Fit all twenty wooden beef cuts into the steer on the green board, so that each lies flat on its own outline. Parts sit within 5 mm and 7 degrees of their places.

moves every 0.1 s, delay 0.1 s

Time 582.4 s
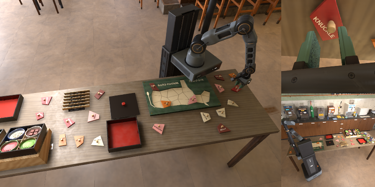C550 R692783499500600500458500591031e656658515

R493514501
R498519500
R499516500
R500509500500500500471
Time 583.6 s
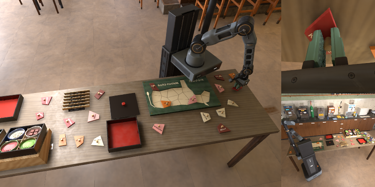C550 R689784499500600500457500590012e657659515

R479474465500484500500
R470481453500480500500
R462490448500478501500
R457497448500477501500
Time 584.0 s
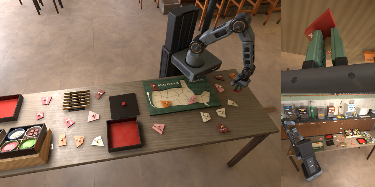C550 R679774483501600500436500577012e645652510

R453500451500476500500
R449500455499476500500
R445500459499477500500
R442500463500477501500
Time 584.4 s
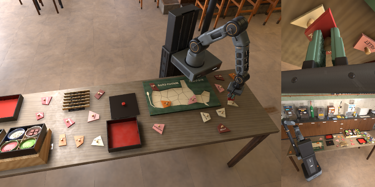C550 R659774463501600500414501551012e634651499

R440501467500476501500
R437501472499476500500
R435501477499477500500
R433500482500477501500
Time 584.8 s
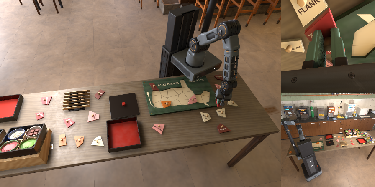C550 R633774450501600500402501519012e621651492

R433500487500476501500
R432500492500476500500
R431501497500476500500
R431501502500477501500
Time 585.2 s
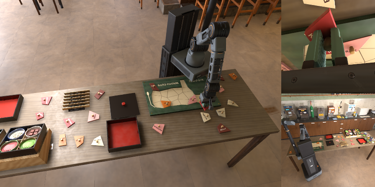C550 R604774445501600500401501485012e605651489

R432501508500477501500
R433500513500476501500
R434500518500476500500
R435500523500477500500
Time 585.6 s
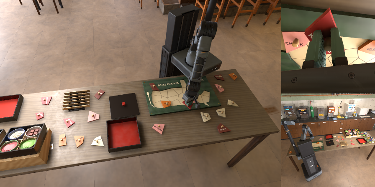C550 R575774449501600500412501452012e590651490

R437501528500477501500
R440501533500476501500
R443501538500476501500
R446501541500477500500
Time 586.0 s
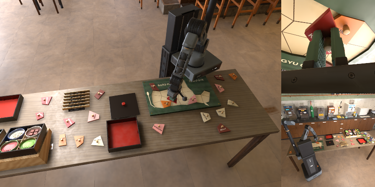C550 R549774462501600500434500425012e575651497

R450503544500477500500
R456506544500478501500
R466513538500483501500
R477519529500488500500
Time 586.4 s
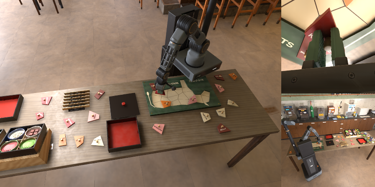C550 R529775480500600499461500408012e563652506

R488521516501493500500
R495518507
R499510501500500501500
hold
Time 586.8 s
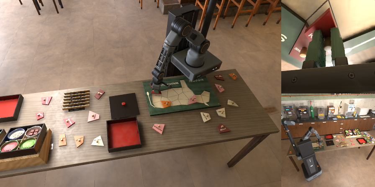C550 R524783486500600500469500405012e556657507

hold
R501501500
R502502500
R503503500
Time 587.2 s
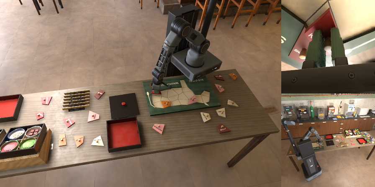C550 R525784486500600500468500405012e555658507

R503504499
R502505499
R500505499
R500505500
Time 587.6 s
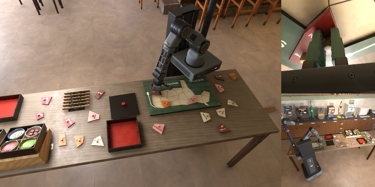C550 R526786486500600500468500405012e555659506

R500505501
R499505502
R498504502
hold
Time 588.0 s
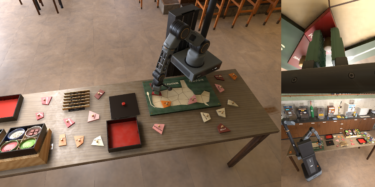C550 R525788486500600500468500405012e554660506

hold
R500500500500501500500
R500499500500501500510
R500499500500500500508
hold
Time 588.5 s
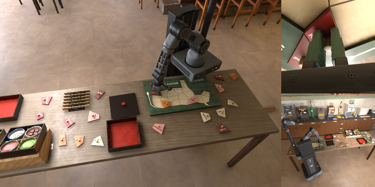C550 R525788486500600500468500405012e553660506

hold
hold
hold
R500498500500500500511
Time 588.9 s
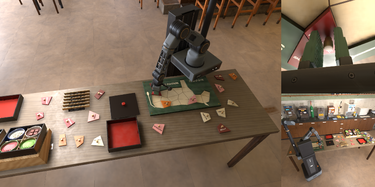C550 R525788487500600500468500405020e553660506

R500490500
R503481498
R513478491500502500500
R525481481500505500500
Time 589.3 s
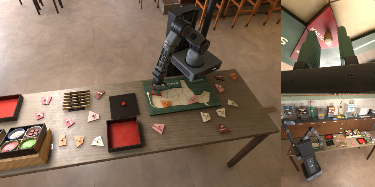C550 R526782486500600499468499405031e556657507

R540487472500508500500
R551492466500510500500
R558496465500513500500
R561499467500516500500
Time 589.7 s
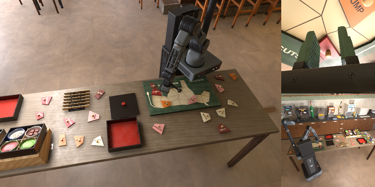C550 R544777473499600500456499410031e567652503

R564500471500518500500
R566501474500519499500
R567501477500520499500
R567500480499520500500
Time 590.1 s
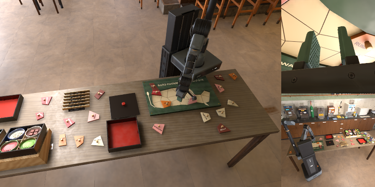C550 R571777461499600500434500425031e582650494

R568500483499520500500
R569500487500520499500
R570501490500520499500
R570501493500520499500
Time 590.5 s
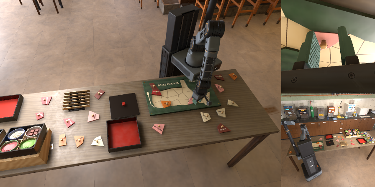C550 R600777455499600500415499447031e599650490

R570500498500520499500
R570500501500520499500
R571500504499520499500
R570501508500520499500
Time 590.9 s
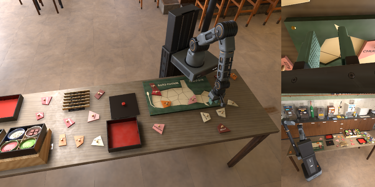C550 R630777454499600500404499474031e616652490

R568502512500518500500
R565503514500516500500
R556505514500513499500
R544509513500511499500
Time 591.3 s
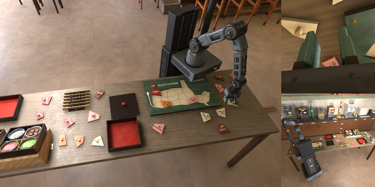C550 R658778459499600500400499499031e632654494

R527513509500507499500
R514514504500504499500
R505509501
hold
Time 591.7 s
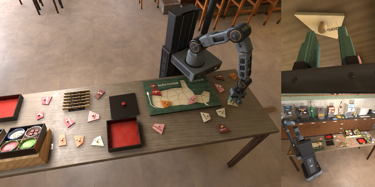C550 R668783462500600500400500508031e641659495

R500501500
hold
hold
hold
R503502496
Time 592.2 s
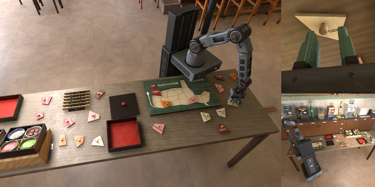C550 R668783462500600500400500508031e641660494

R505506493500500500490
R504513495
R502518498
R500515500
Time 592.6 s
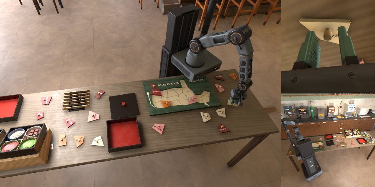C550 R670786460500600500400500508031e643663492

R500509500
R500503500500500500477
R500501500
hold
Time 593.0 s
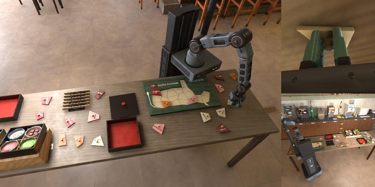C550 R670790460500600500400500508013e644666491

R500499500
R499489500
R498478499
R491471497
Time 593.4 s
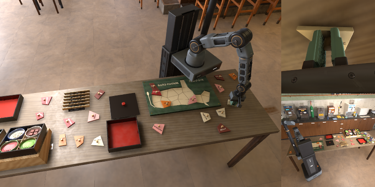C550 R670789460500600500400500508012e644665491

R481469493
R465474488500499500500
R451481485
R442490485500499500500
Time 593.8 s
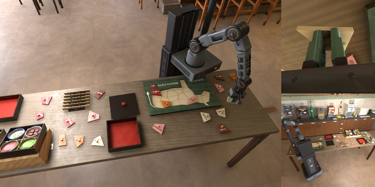C550 R661777457500600500400500507012e635655495

R438496487500498501500
R435499490500497501500
R435500492
R435500495500497500500
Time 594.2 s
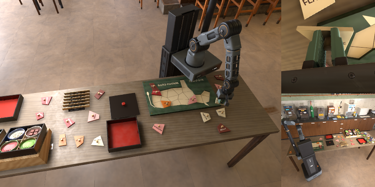C550 R636774452500600500400500505012e621651492

R435500498500496500500
R434500502500496501500
R434500504500497501500
R435501507500497501500
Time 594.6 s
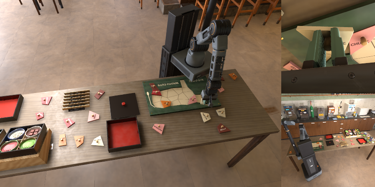C550 R608774451501600500400501500012e606649491

R435501510500497501500
R436501513500497501500
R437500516500497501500
R437500519500497500500
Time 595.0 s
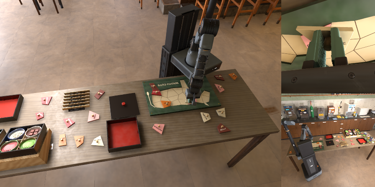C550 R581774455500600500400500496012e591649493

R438501521
R442504523500498501500
R448507523
R458513520
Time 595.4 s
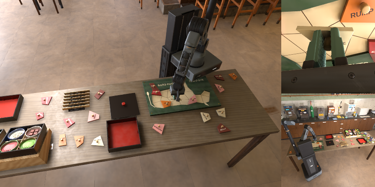C550 R555774464501600500400501493012e576650498

R470519515
R484521509
R493517503
R498510501
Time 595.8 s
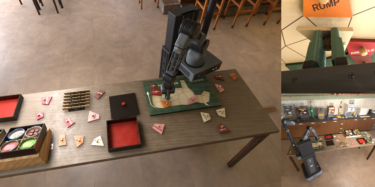C550 R542781471500600500400500492012e566655499

hold
hold
hold
R501501499500499500500
R501503499500498500500
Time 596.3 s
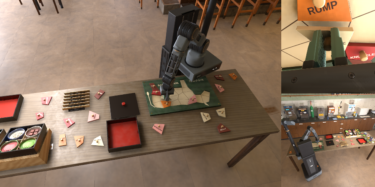C550 R541784471500600500400500492012e565657498

R501505499500498500500
R500505499
R500505500
R500505500
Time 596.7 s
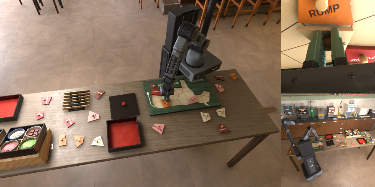C550 R541785471500600500401500490012e564658497

R500505500
R499505498
R498503498
R499501499
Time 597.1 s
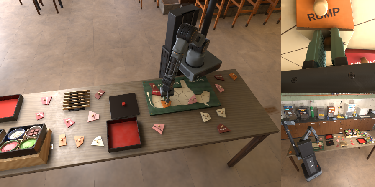C550 R541788471500600500401500490012e563660495

hold
hold
R500500500500500500510
R500500500500500500509
hold
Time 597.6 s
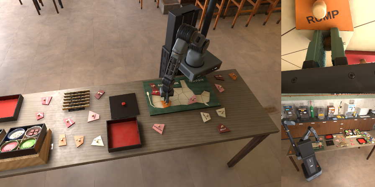C550 R541788470500600500401500490012e563660495

hold
hold
hold
R500495500500500500511
R500485500
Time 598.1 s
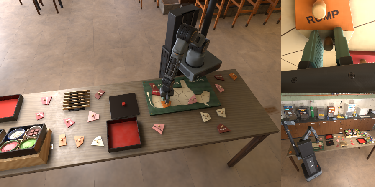C550 R541788470500600500401500490021e563660495

R506479498
R517479493
R529484487500501500500
R540489482500502500500
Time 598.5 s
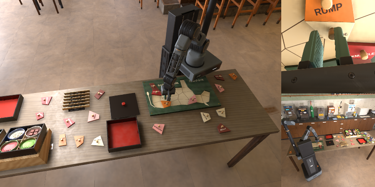C550 R544781469500600500401499490021e568655498

R547494481500503500500
R550497481500503500500
R550499481500504499500
R550500482500505499500
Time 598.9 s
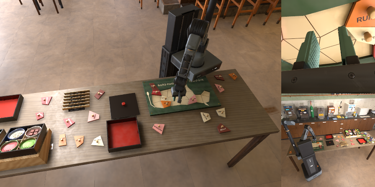C550 R563777461499600500400499494032e580651494

R550501483500506499500
R551500484500506500500
R551500484500507500500
R551500485500508499500
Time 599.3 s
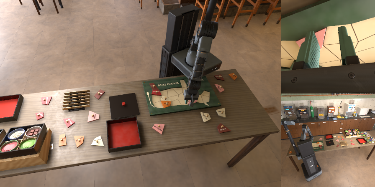C550 R584777454499600500400499502032e592651490

R551501486500508499500
R552501487500507500500
R553501489500506500500
R553500489500506499500
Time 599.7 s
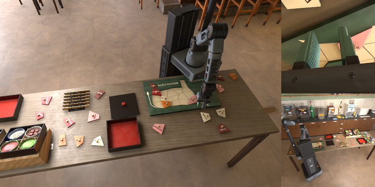C550 R606777448499600500401499513032e605653487

R552501490500505499500
R552502491500504499500
R549505493500503500500
R543508494500503500500
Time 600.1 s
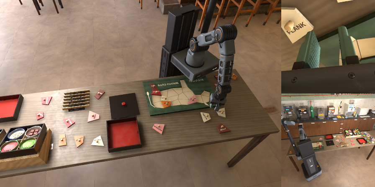C550 R628778444500600500402500520032e617655486

R531511496
R518513498500501499500
R507511499
R502505499
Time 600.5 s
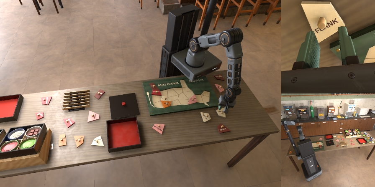C550 R642782442500600501403499523032e625660484

hold
R500500500
hold
R500504497
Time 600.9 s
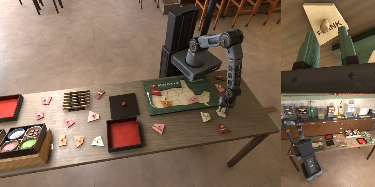C550 R643783442500600500403500523032e626661483

R500510493
R500514491499501500490
R500514493
R500512496500500500500
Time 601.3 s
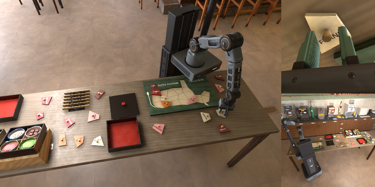C550 R643788439500600500403500524032e626665481

R500509498
R500505499
R500502500500500500475
hold
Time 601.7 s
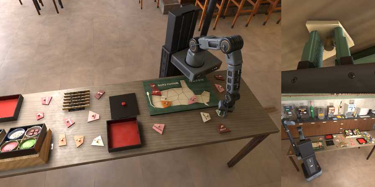C550 R643790438500600500403500524018e627668479

R500501500500500500500
hold
hold
R499495500
R499483500
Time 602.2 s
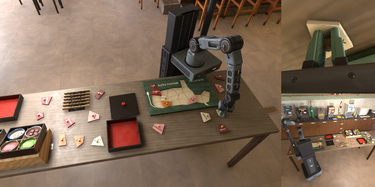C550 R643790438500600500403500524012e627668479

R494472500
R483467501
R467470503
R450478506
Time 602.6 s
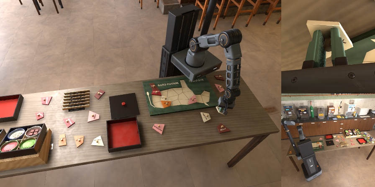C550 R638779439500600500403500524012e623660483

R438487509
R434494512
R433499516500499501500
R433500519
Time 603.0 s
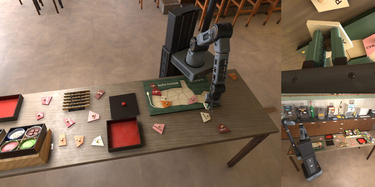C550 R612774443501600500403501524012e609653488

R434500523
R436500526500499500500
R437501529
R439501531
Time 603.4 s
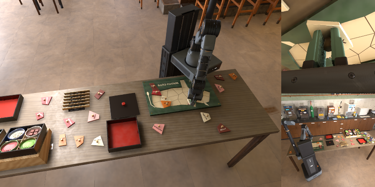C550 R584774453501600499402501522012e594650492

R440501535
R442500538
R445501540
R448504542
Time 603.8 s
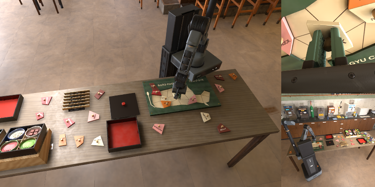C550 R559774469501600499402501522012e580648499

R456509538501499501500
R466516531
R479520520
R490521510500500500500
